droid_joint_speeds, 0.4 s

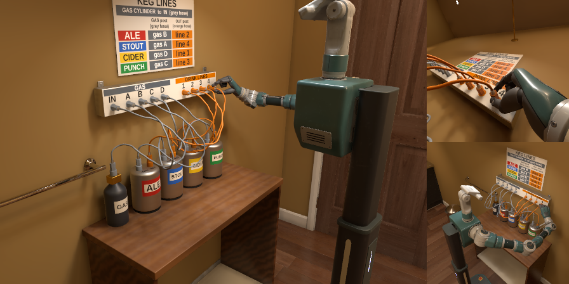R joints 66 40 -64 55 13 61 53, 710 -136 451, 54 83 -13, -14 24 96, 5, tips 18 33 124, 20 60 126, 7 45 62, -10 44 55, -22 42 50. Torso joints 785. Base. Camera -443 1031 727, 67 -67 -32, -71 -71 1

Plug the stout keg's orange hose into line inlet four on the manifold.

[0.03, -0.07, -0.01, -0.12, -0.02, 0.05, 0.02, 1.00, 0.006, 0.034, -0.024, 0.009, -0.033, -0.024, 0.000, 0.000, 0.000, 0.000, 0.000, 0.000, 0.000, 0.000, 0.000, 0.000, 0.000, 0.000, 0.000]
